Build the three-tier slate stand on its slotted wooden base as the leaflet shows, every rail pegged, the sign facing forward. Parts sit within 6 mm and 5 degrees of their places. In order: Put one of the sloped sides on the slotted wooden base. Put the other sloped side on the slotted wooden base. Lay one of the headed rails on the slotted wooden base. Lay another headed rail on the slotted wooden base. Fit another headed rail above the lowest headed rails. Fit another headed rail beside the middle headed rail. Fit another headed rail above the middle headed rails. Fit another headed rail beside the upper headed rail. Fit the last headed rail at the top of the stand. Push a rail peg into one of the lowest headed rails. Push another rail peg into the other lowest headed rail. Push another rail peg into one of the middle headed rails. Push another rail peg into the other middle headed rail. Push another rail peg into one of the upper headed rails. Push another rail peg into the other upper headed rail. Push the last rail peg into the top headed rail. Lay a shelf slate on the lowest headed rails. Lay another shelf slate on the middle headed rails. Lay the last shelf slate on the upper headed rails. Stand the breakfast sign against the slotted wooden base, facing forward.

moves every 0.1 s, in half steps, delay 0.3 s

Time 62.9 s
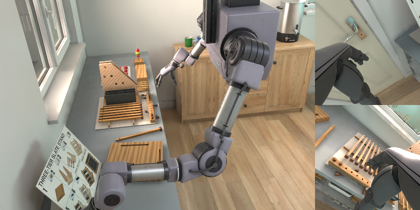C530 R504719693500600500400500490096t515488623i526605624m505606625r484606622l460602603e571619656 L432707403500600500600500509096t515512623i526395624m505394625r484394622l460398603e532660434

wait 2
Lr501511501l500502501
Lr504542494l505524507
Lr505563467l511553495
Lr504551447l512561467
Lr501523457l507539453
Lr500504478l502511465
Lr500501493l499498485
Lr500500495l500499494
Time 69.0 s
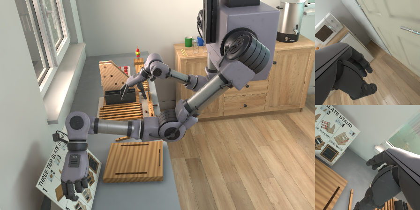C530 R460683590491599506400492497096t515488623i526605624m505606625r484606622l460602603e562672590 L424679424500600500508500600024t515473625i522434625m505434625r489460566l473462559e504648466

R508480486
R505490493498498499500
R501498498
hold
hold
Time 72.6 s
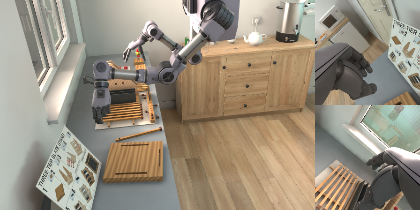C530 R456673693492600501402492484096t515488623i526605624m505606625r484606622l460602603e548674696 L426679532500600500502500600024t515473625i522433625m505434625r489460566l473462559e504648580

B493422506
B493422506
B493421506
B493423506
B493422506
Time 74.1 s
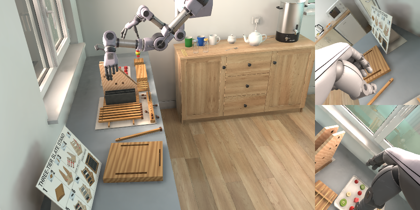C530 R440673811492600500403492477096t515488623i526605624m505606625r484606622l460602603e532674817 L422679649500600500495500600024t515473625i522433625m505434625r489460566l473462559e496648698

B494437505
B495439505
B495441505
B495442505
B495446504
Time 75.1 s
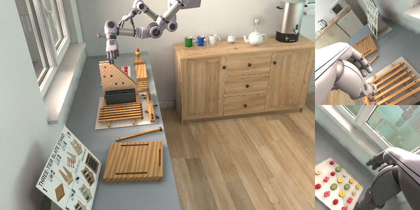C530 R428673872492600500404492473096t515488623i526605624m505606625r484606622l460602603e520674882 L416679708500600500491500600024t515473625i522433625m505434625r489460566l473462559e488648761

B497463503
B497466503
B497470503
B497473502
B498476502
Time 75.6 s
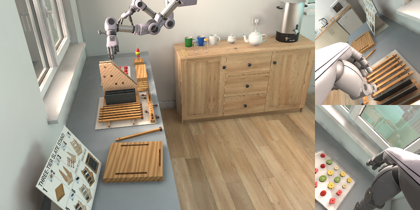C530 R425673890492600500404492473096t515488623i526605624m505606625r484606622l460602603e516674904 L414679727500600500490500600024t515473625i522433625m505434625r489460566l473462559e485648783

B499480501
B499485501
B499488501
B499492501
B499495501
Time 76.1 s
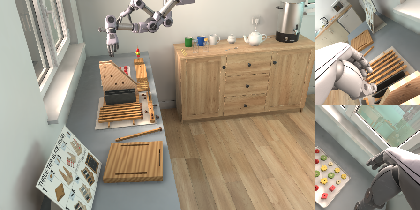C530 R421673903492600500404492472096t515488623i526605624m505606625r484606622l460602603e513674917 L412679740500600500489500599024t515473625i522433625m505434625r489460566l473462559e483648796

hold
hold
hold
hold
hold
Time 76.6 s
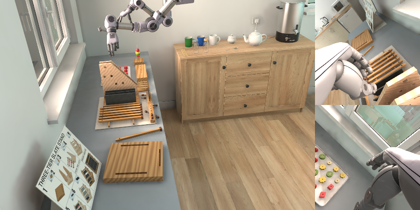C530 R421673906492600500404492471096t515488623i526605624m505606625r484606622l460602603e512674921 L412679743500600500489500599024t515473625i522433625m505434625r489460566l473462559e483648800

L502526501
L503554503
L507582505500502500500
L507594505
L505588504500502500500
L501574503
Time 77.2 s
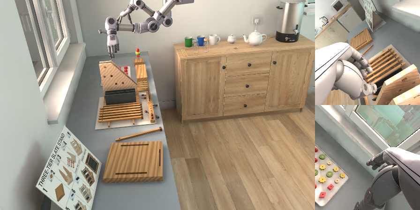C530 R421673906492600500404492471096t515488623i526605624m505606625r484606622l460602603e512674921 L412684743500600500489500599024t515473625i522433625m505434625r489460566l473462559e484649800

L500554500
L500536500
L500518500
L500506500
hold
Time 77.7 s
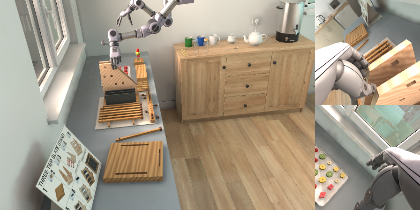C530 R421673906492600500404492471096t515488623i526605624m505606625r484606622l460602603e512674921 L413705744500600500491500600024t515473625i522433625m505434625r489460566l473462560e486652801

hold
hold
hold
hold
hold
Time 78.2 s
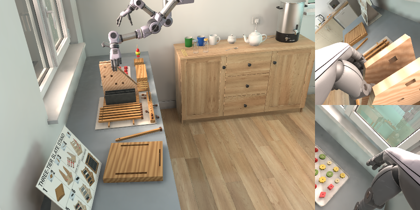C530 R421673906492600500404492471096t515488623i526605624m505606625r484606622l460602603e512674921 L413707744500600500491500600024t515473625i522433625m505434625r489460566l473462560e486652801

hold
hold
hold
Lt500497500i500501500m500502500
L499500502t500493500i500505500m500505500
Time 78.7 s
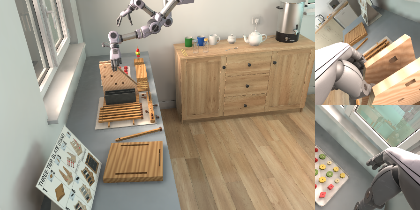C530 R421673906492600500404492471096t515488623i526605624m505606625r484606622l460602603e512674921 L413707744500600500491500600024t515473625i522433625m505434625r489460566l473462560e486652801

Lm500505500
Lt500494500i500505500m500505500
Lt500495500i499505500m500505500
Lt500495500i500505500m500505500
Lt500499500i499506500m500501500
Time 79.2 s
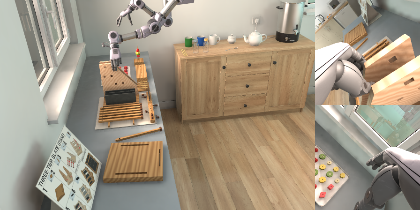C530 R421673906492600500404492471096t515488623i526605624m505606625r484606622l460602603e512674921 L413707744500600500491500600015t515468625i522437625m505438625r489460566l473462560e486652801

Lt501490497i500504499m500504498
Lt503474489i499511495m500512494r500500498l500500498
Lt505460478i499519490m500519489r500500497
Lt506457475i498522489m500521488r500500497l500500497
Lr500500497
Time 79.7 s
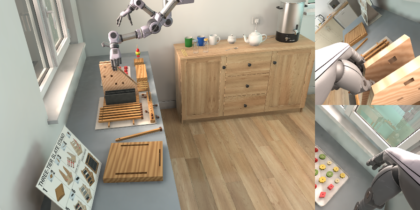C530 R421673906492600500404492471096t515488623i526605624m505606625r484606622l460602603e512674921 L413707744500600500491500600009t515466625i521442626m505441626r489460566l473462560e486652801

Lt507459476r500500497l500500498
L500496500r500500497l500500498
L500482500r500500497l500500498
L498462499
L498436499r500499497l500499498
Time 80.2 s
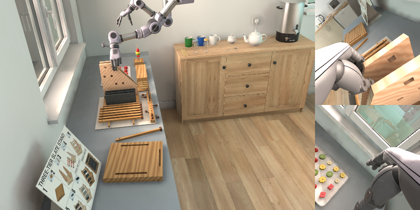C530 R421673906492600500404492471096t515488623i526605624m505606625r484606622l460602603e512674921 L413707744500600500491500600005t514462624i521442625m505442625r489460562l473462556e486652801

L498416499500502500500
L499402504500508500500
L499398504500514500500r500499499l500499498
L501404485500516500500
L505416464501514498500
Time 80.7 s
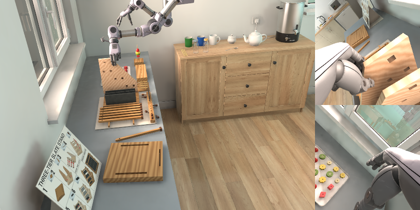C530 R421673906492600500404492471096t515488623i526605624m505606625r484606622l460602603e512674921 L413695744500600500491500600005t514462624i521442625m505442625r488459557l473462553e486652801

L509436454501510498500
L507462460500506500500
L506486479
L501494492
hold
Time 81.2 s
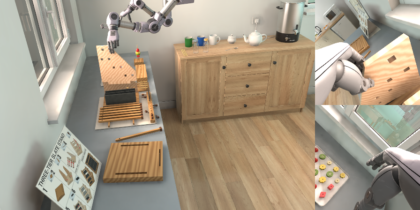C530 R421673906492600500404492471096t515488623i526605624m505606625r484606622l460602603e512674921 L414673740500600500503500600005t514462624i521442625m505442625r488458556l472461551e485650797

hold
hold
B501503500
B503509501
B505516502
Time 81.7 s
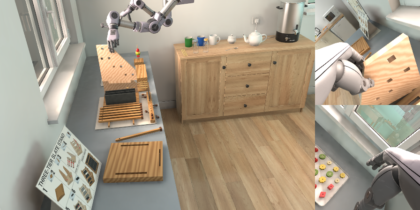C530 R421673906492600500404492471096t515488623i526605624m505606625r484606622l460602603e512674921 L415671736500600500504500600005t514462624i521442625m505442625r488458556l472461551e485649795

B508522503
B510528504
B511534504
B513540505
B515544506
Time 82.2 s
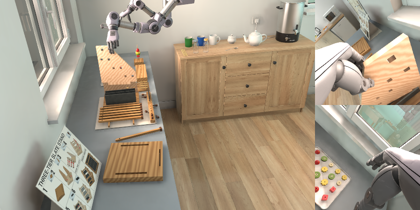C530 R420673900492600500405492471096t515488623i526605624m505606625r484606622l460602603e511674915 L415671729500600500504500600005t514462624i521442625m505442625r488458556l472461551e485649788

Lt508460476i498523489m500522487r500499499l500499499 B517549506
B518554506
B519558507
B520562508
B521564508
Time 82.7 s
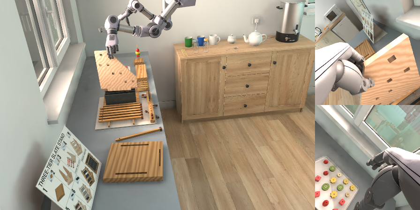C530 R419673875492600500405492469096t515488623i526605624m505606625r484606622l460602603e510674891 L417671704500600500502500600005t514462624i521442625m505442625r488458556l472461551e486649764

B522566509
B523568509
B523569509
B524571509
B524571509
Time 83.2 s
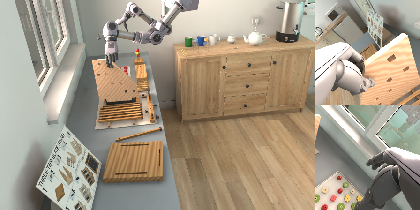C530 R418673836492600499406492466096t515488623i526605624m505606625r484606622l460602603e508674856 L421671666500600500499500600005t515462624i521442625m505442625r488457555l472460550e488649728

B523570508
B523568508
B523568509
B522565509
B520562508
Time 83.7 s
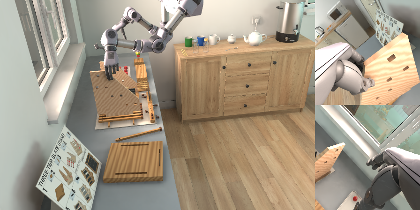C530 R418673793492600499407492463096t515488623i526605624m505606625r484606622l460602603e508674815 L427671622500600500496500600005t515462624i521442625m505442625r488457555l472460550e492649687

B520560507
B519556507
B517551506
B515546506
B514542505
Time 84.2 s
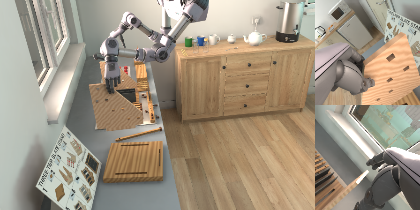C530 R419673753492600499408492461096t515488623i526605624m505606625r484606622l460602603e508674778 L433671583500600500493500600005t515462624i521441625m505442625r488457555l472460550e496649650

B512536505
B510530504
B508524503
B506518502
B504512501
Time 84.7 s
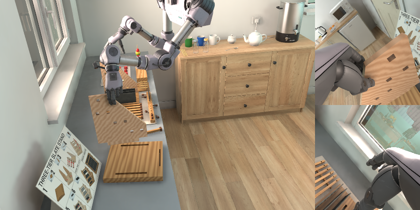C530 R421673725492600498409492459096t515488623i526605624m505606625r484606622l460602603e509674752 L438671555500600500490500600005t516462624i521442625m505442625r488457555l472460550e500649623

B502505501
hold
hold
hold
hold
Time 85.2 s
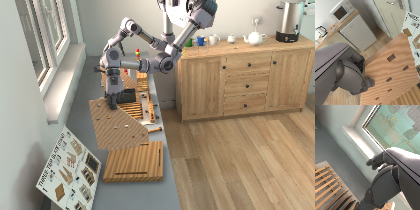C530 R422673715492600499410492458096t515488623i526605624m505606625r484606622l460602603e510674743 L440671546500600500490500599005t516462624i521442625m505442625r488457555l472460550e502649614

L504512491500502500500
L510528480500506500500
L518546470500508500500
L522558464500510500500
L523562462500512500500
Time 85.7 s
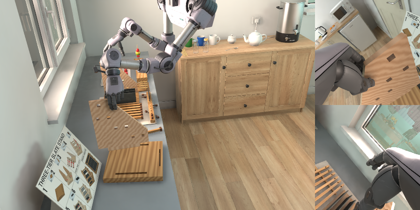C530 R422673716492600498410492458096t515488623i526605624m505606625r484606622l460602603e510674743 L440671546500600500490500599005t516462624i521442625m505442625r488457555l472460550e502650614

L521560461500510500500
L517546468499508502500
L510532478499506502500
L506514490
hold
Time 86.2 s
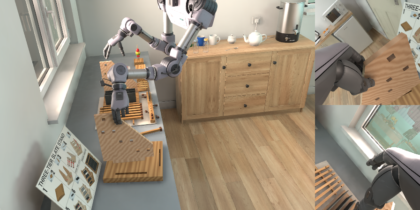C530 R422673715492600498410492458096t515488623i526605624m505606625r484606622l460602603e510674743 L446687536500600501499499600005t516462624i521442625m505442625r488457555l472460550e510654609

hold
hold
L497502501498502499500
L497506501
L497512503500504500500
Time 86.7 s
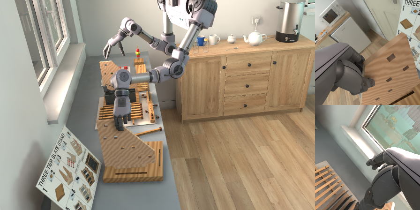C530 R422673715492600498410492458096t515488623i526605624m505606625r484606622l460602603e510674743 L448691533500600500502500600005t516462624i521442625m505442625r488457555l472460550e513655607

L497514503500504500500
L496518505500504500500
L496520505500504500500
L497518501500504500500
L498516499
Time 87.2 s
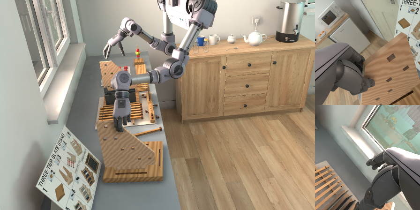C530 R422673715492600498410492458096t515488623i526605624m505606625r484606622l460602603e510674743 L447694534500600500504500600005t516462624i521442625m505442625r488457555l472460550e513655608

L498512499t506460477i498524488m500521488
L498508499
L500506500
L500504500
hold
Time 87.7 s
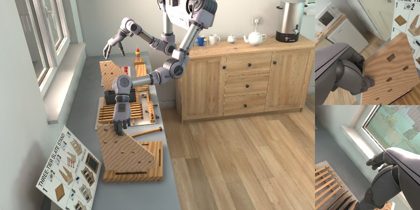C530 R422673715492600498410492458096t515488623i526605624m505606625r484606622l460602603e510674743 L446699535500600500507500600005t516462624i521442625m505442625r488457555l472460550e513656609

hold
hold
L499498497
hold
L500496496
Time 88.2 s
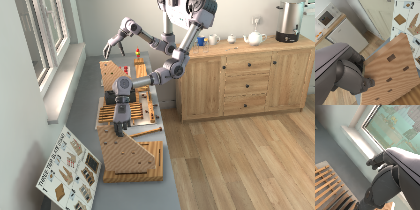C530 R422673715492600498410492458096t515488623i526605624m505606625r484606622l460602603e510674743 L446700535500600500507500600005t515462624i521442625m505442625r488457555l472460550e513656609

hold
L499496497
hold
L499498497
hold
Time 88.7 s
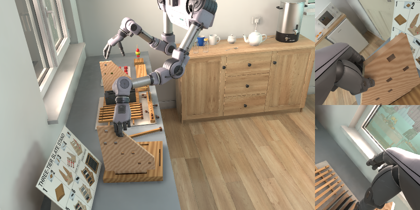C530 R422673715492600498410492458096t515488623i526605624m505606625r484606622l460602603e510674743 L446700534500600500507500600005t515462624i521442625m505442625r488457555l472460550e513656609

hold
hold
L500498500500498500500
L501498503
hold
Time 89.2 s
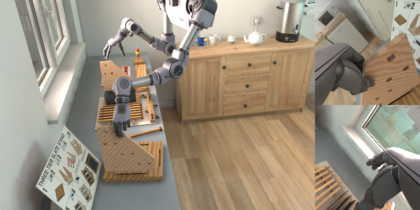C530 R422673715492600498410492458096t515488623i526605624m505606625r484606622l460602603e510674743 L446700534500600500507500600005t515462624i521442625m505442625r488457555l472460550e513655609

hold
L500496500
hold
L500498500
hold
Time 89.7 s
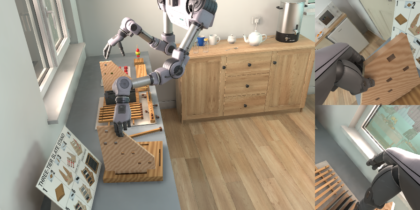C530 R422673715492600499410492458096t515488623i526605624m505606625r484606622l460602603e510674743 L446700534500600500506500600005t515462624i521442625m505442625r488457555l472460550e513656609

L500498500
hold
hold
L500504500
L500512500
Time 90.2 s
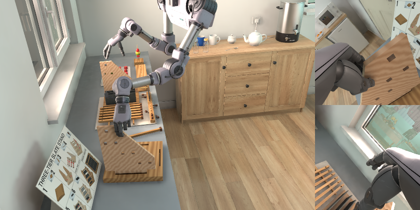C530 R422673715492600498410492458096t515488623i526605624m505606625r484606622l460602603e510674743 L447700534500600500506500600005t515462624i521442625m505442625r488457555l472460550e513656609

L500514500
L498512499
hold
hold
hold
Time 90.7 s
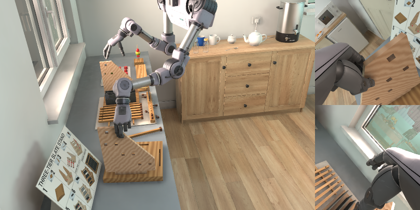C530 R422673715492600499410492458096t515488623i526605624m505606625r484606622l460602603e510674743 L447703535500600500506500600005t515462624i521442625m505442625r488457555l472460550e513656609

L501498498
L500500500
L502506501
L501512503
L502516505500498500500
L500516504
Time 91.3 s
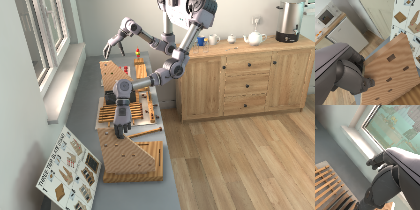C530 R422673715492600498410492458096t515488623i526605624m505606625r484606622l460602603e510674743 L446704535500600500506500600005t515462624i521442625m505442625r488457555l472460550e513656609

hold
L500502500
hold
hold
Lt503478491i499513495m500511495
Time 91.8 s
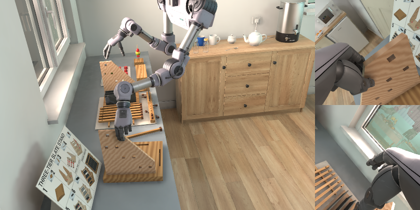C530 R422673715492600498410492458096t515488623i526605624m505606625r484606622l460602603e510674743 L447707535500600500505500600005t515462624i521442625m505442625r488457555l472460550e513656610

Lt499500500i500501500m500501500
Lt500501500i500499500m500499500
hold
Lt500499500i500499500m500499500
L500502500t500500499i500499500m500499500
L500502500t500504500i500495500m500495500r500500501
Lt500509499i501491499m500491499r500502505l500501504
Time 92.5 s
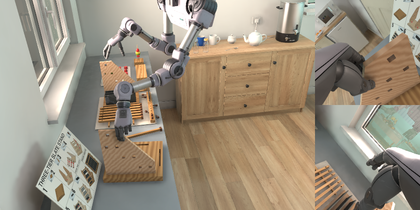C530 R422673715492600498410492458096t515488623i526605624m505606625r484606622l460602603e510674743 L447707535500600500505500600010t515465625i522440625m505441625r488457555l472460550e513656610

Lt500512500i501489500m500489500r500501505
Lt500509500i501493500m500493500r500501505l500501504
Lt500504500i500498500m500497500r500501505l500501505
Lr500501505
Lr500501504l500501504
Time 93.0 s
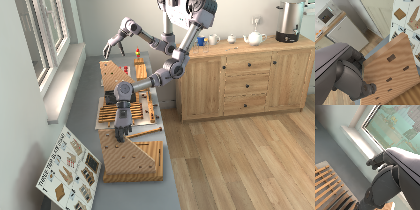C530 R422673715492600498410492458096t515488623i526605624m505606625r484606622l460602603e510674743 L447707535500600500505500600029t515475624i523430625m505430625r488458560l473461554e513656610

hold
hold
hold
hold
hold
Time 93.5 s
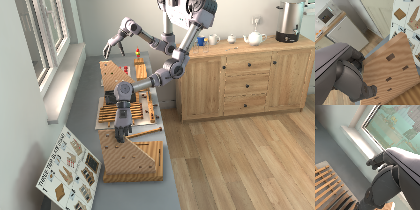C530 R422673715492600498410492458096t515488623i526605624m505606625r484606622l460602603e510674743 L447707535500600500505500600032t515477624i523430625m505429625r489460566l473462559e513656610

L500490500
L500472500
L501446498
L501426498
L493424512500496500500
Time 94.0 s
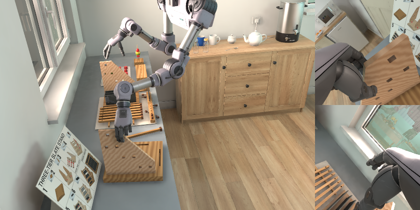C530 R422673715492600498410492458096t515488623i526605624m505606625r484606622l460602603e510674743 L447706536500600500505500600033t515477624i523430625m505429625r489460566l473462559e513656610

L481438538500490500500
L476456553500486500500
L478474545500488500500
L487488527501492498500
L493496512
